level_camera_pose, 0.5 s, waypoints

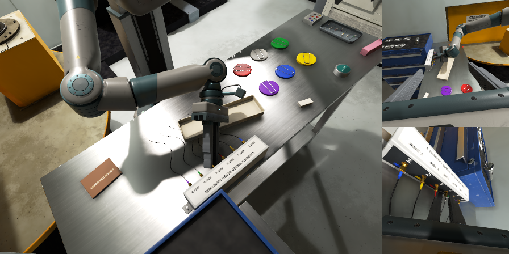R 0 566 238, -7 50 -86, -52 -76 -40, 17. L 300 308 615, -72 38 -58, -64 -5 77, 128. Camera 600, -8 84 54, 100 10 0
R500642309493550414448424460017 L575577404428538442436495577128

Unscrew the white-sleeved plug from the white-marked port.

R500642309534577446421492439015 L575577404428538442436496577128
